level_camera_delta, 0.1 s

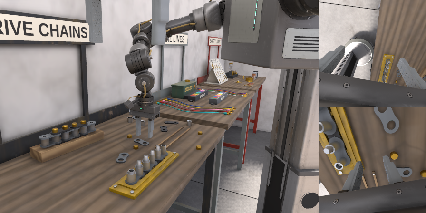R -51 350 921, 0 100 0, -89 0 46, 42. L -52 -9 376, 0 100 0, -83 0 56, 110. Base. Camera 440, 1 25 97, 100 -3 0

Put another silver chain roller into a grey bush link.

R495507557500500500500 L500500500 B500500500
